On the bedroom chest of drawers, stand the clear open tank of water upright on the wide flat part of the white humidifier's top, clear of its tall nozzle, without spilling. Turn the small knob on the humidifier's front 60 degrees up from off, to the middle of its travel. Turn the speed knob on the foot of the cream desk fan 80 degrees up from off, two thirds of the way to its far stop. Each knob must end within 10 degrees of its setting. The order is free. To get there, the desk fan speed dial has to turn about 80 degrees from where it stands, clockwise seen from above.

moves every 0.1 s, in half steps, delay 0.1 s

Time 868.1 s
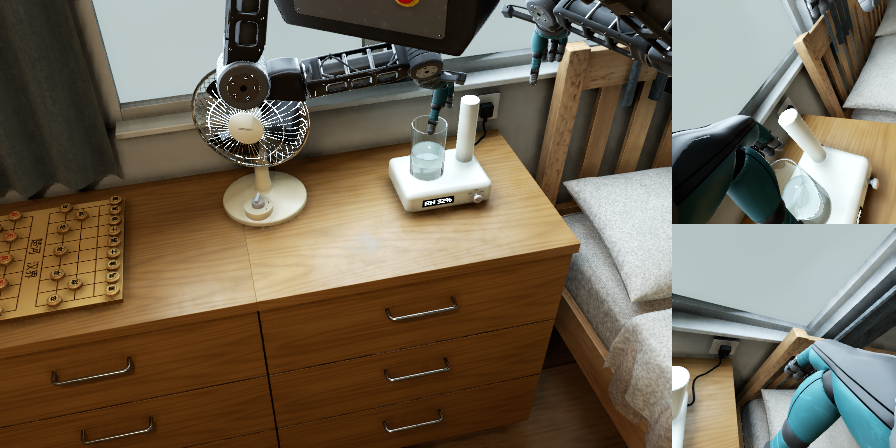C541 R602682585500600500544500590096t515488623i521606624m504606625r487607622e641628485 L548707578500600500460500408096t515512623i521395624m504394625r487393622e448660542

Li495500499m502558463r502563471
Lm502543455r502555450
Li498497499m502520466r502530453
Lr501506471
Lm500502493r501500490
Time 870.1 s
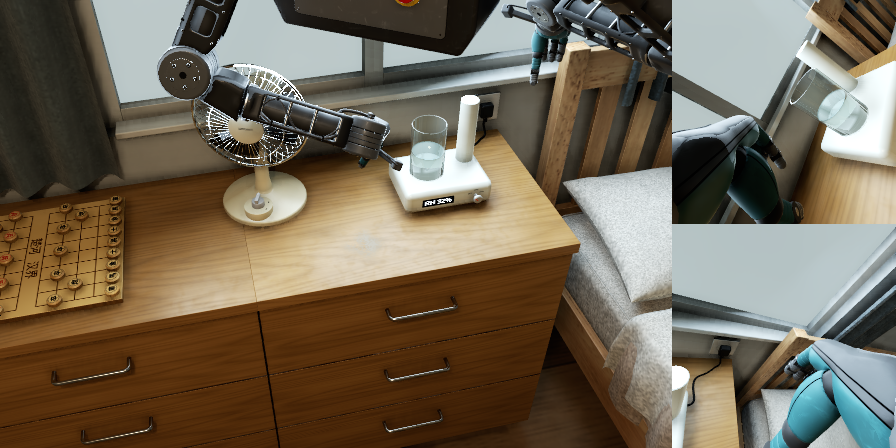C541 R602682585500600500544500590096t515488623i521606624m504606625r487607622e641628485 L505723564474588540457527414026t515482624i515426625m506456574r490460566e424650534

L407548468505512536500r500500501
L405546470508510536500
L404546468508510536500
L405548467508512536500
L405548472507512534500
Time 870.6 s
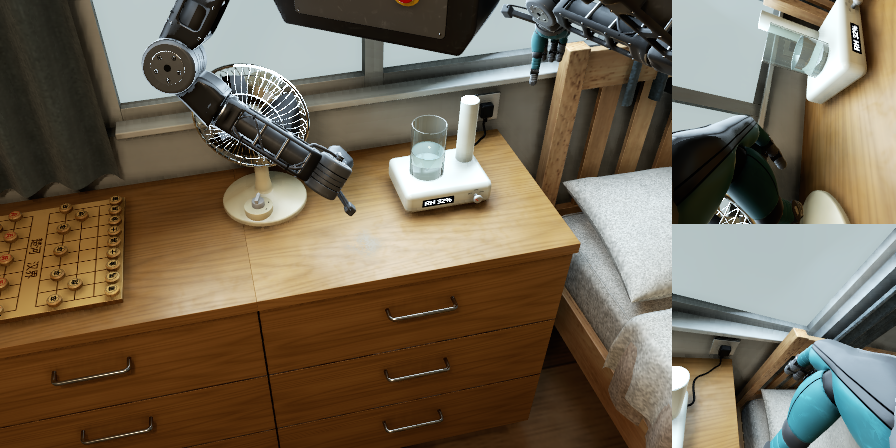C541 R602682585500600500544500590096t515488623i521606624m504606625r487607622e641628485 L480734556453573549442516420027t515482624i515424625m506456575r490460566e419646532

L406548474507512534500
L412546480507510532500
L425542498504508526500
L440538520503506519500
L454532539502502511500
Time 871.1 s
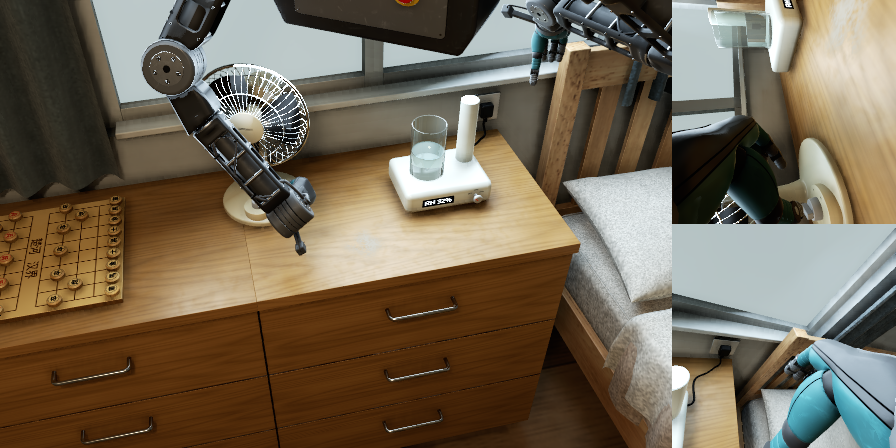C541 R602682585500600500544500590096t515488623i521606624m504606625r487607622e641628485 L456746552440554559431502427027t515483624i515424625m506456575r490460566e420647531

L468524545
L482516540
L490510528
L497504511
L500502503500502500500
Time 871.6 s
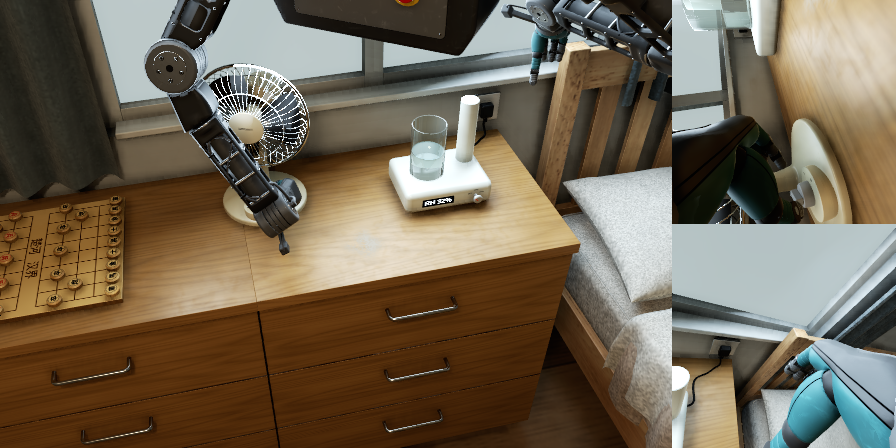C541 R602682585500600500544500590096t515488623i521606624m504606625r487607622e641628485 L449751560438552559431500428027t515483624i515424625m506456575r490460566e420647534

hold
hold
L500502503
L497504506
L490508509
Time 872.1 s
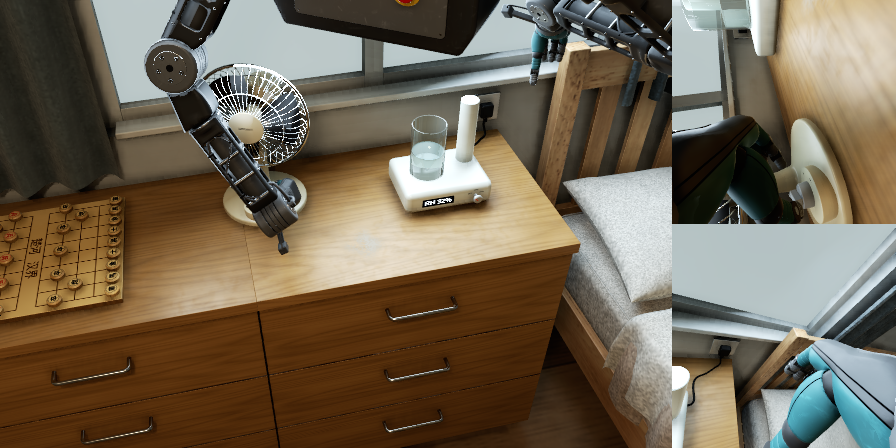C541 R602682585500600500544500590096t515488623i521606624m504606625r487607622e641628485 L449751561439552560430500428027t515483624i515424625m506456575r490460566e420647534

L485510513
L482516519
L481518520
L482518519
L482514516
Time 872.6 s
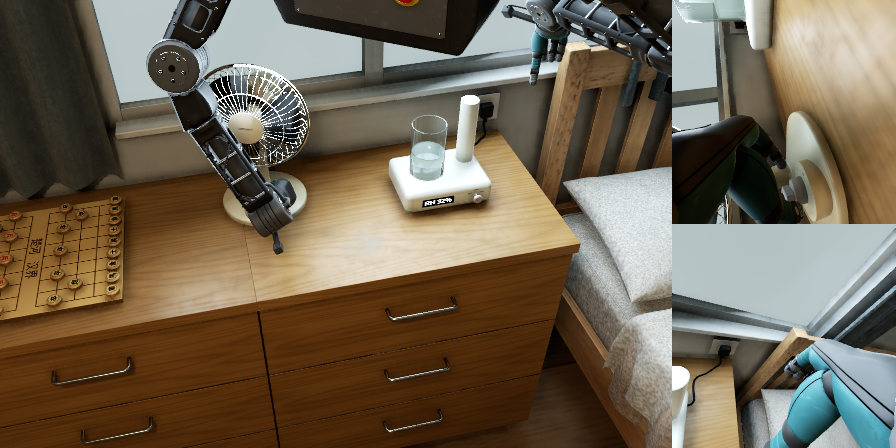C541 R602682585500600500544500590096t515488623i521606624m504606625r487607622e641628485 L445755565439551560430500428027t515483624i515424625m506456575r490460566e420648536

L488510514
L494506508
hold
hold
L499500499
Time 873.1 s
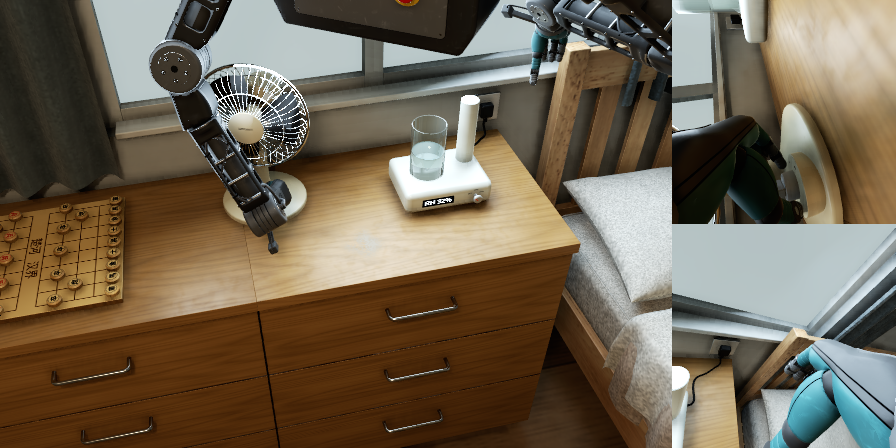C541 R602682585500600500544500590096t515488623i521606624m504606625r487607622e641628485 L443757567439552560430500428027t515483624i515424625m506456575r490460566e421648537

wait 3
Lt500488500i500511500
hold
Lt500488500i500511500
Lt500497499i500502499m500500499
Lt501492498i501507498m500500497r500500498
Lt501485495i502513495r500500497
L501500501i502514496m500500497
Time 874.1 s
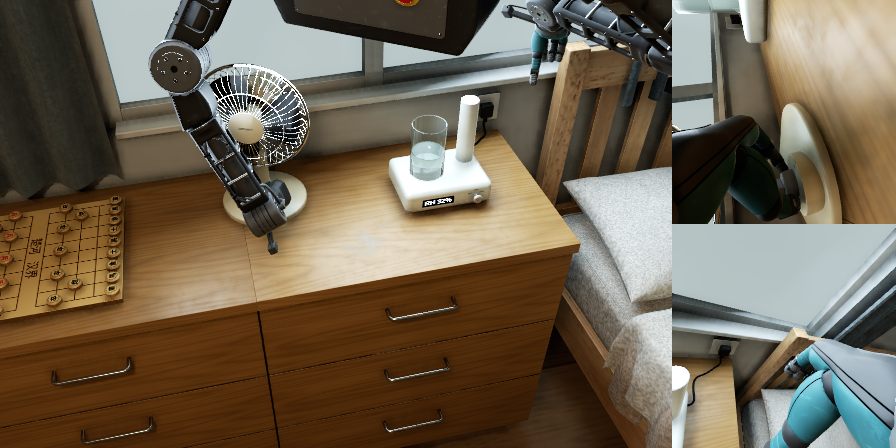C541 R602682585500600500544500590096t515488623i521606624m504606625r487607622e641628485 L442757567438551560430500428015t515475624i516433625m506456573r490460565e421648537

Lt501483495i502516495m500500497r500500497
Lm500500497r500500497
Li501515496m500500497
Lm500500497r500499497
L500500500500504500500
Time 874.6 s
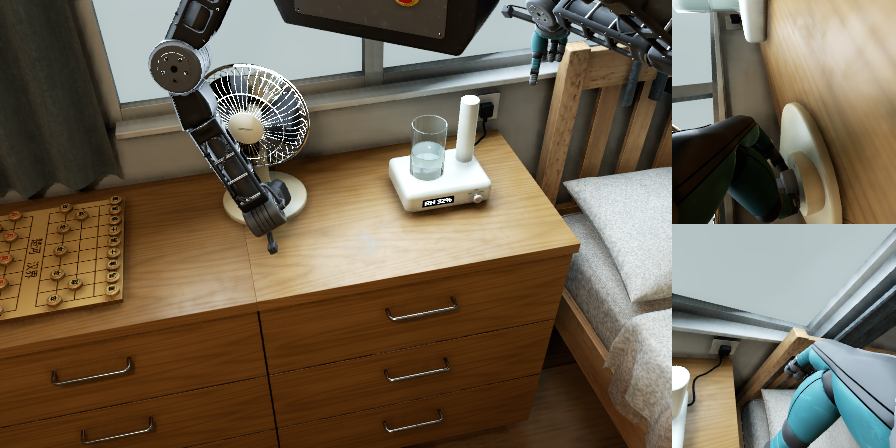C541 R602682585500600500544500590096t515488623i521606624m504606625r487607622e641628485 L442757567438552560430500428014t515474624i515434625m506456568r490460561e421648537

L500500500500508500500m500500497r500499497
L499500499500516500500
L497500497500526500500m500500497r500499498
L497500497500532500500
L494500497500536500500
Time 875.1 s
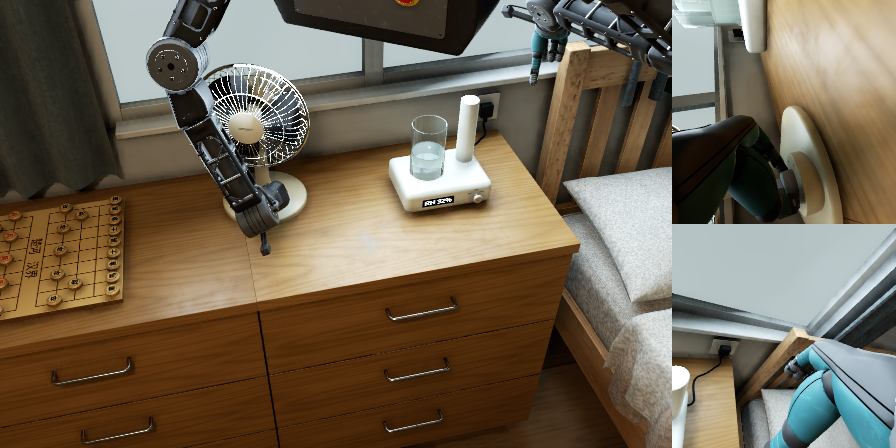C541 R602682585500600500544500590096t515488623i521606624m504606625r487607622e641628485 L442757567445551566423500436014t515474624i515434625m506456565r490458557e419648538

L494500497499538499500m500499499r500499499
L494500497499538499500
L494500497500538500500
L494500497500538500500
L494500497500538500500
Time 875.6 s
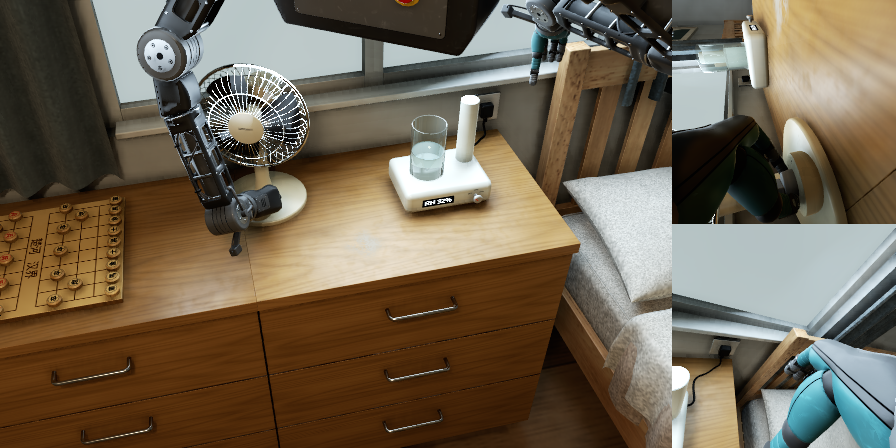C541 R602682585500600500544500590096t515488623i521606624m504606625r487607622e641628485 L442757566469552580407500464014t515474624i515434625m506455563r490457556e415645543

L494500500500538500500
L494500500500538500500
L494500500500538500500
L494500500500536500500
L494500500500536500500
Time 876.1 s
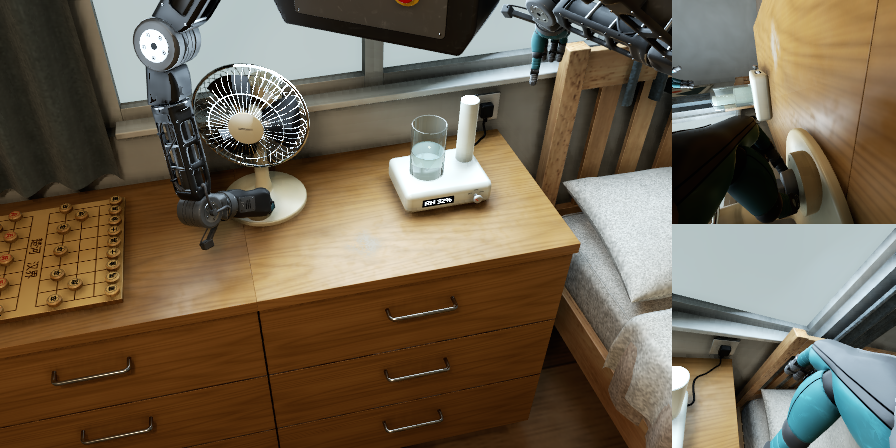C541 R602682585500600500544500590096t515488623i521606624m504606625r487607622e641628485 L442757566500552586400500500014t515474624i515434625m506455563r490457556e413644550

L494500500500538500500
L493500501500538500500
L493500501500538500500
L493500501499538501500
L493500501499536501500
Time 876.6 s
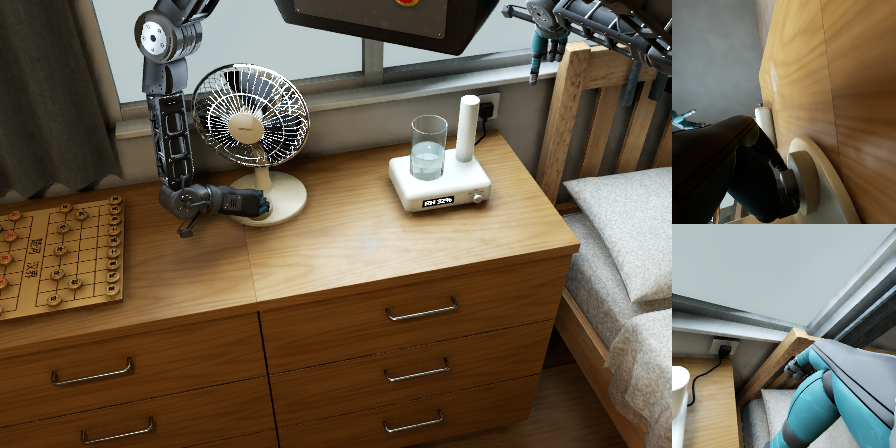C541 R602682585500600500544500590096t515488623i521606624m504606625r487607622e641628485 L441757566528551581406500533014t515474624i515434625m506455563r490457556e413643557

L494500503500536500500
L496500501500530500500
L496500501500522500500
L497500500500512500500
hold
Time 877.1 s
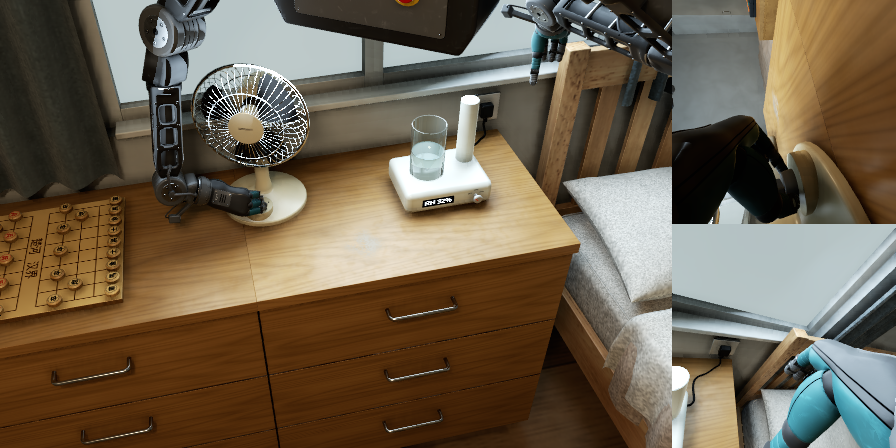C541 R602682585500600500544500590096t515488623i521606624m504606625r487607622e641628485 L441757566548552571417499556014t515474624i515434625m506455563r490457556e414643561

hold
hold
hold
L500500500
hold
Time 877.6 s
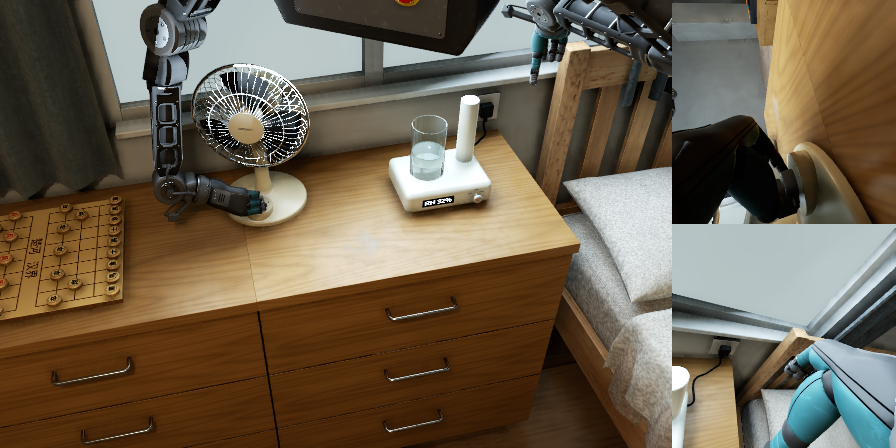C541 R602682585500600500544500590096t515488623i521606624m504606625r487607622e641628485 L441757566548552571417499556014t515474624i515434625m506455563r490457556e414643561

hold
hold
hold
hold
Lt501484496
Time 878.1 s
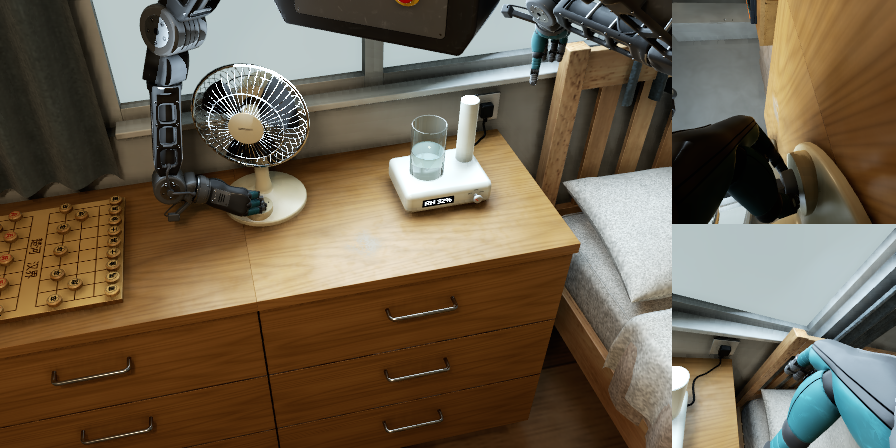C541 R602682585500600500544500590096t515488623i521606624m504606625r487607622e641628485 L441757566548552571417500556014t515474624i515434625m506455563r490457556e414643561

Lt500492498i501507498
Lt500501500i500499500
Lt500502500i500498500
Lt500504500i500496500
Lt500506500i500494500m500501503r500501503
